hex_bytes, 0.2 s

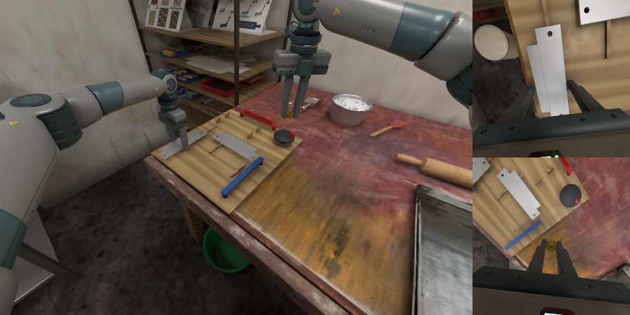R 161 279 506, 0 100 0, 100 0 7, 24. L -246 494 636, 0 100 0, 74 0 -68, 88. Base. Head 0 42. Camera 517, 0 67 74, 100 0 0

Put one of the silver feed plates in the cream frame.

800800800800800800FFA8067F980280080080080F800800800800800
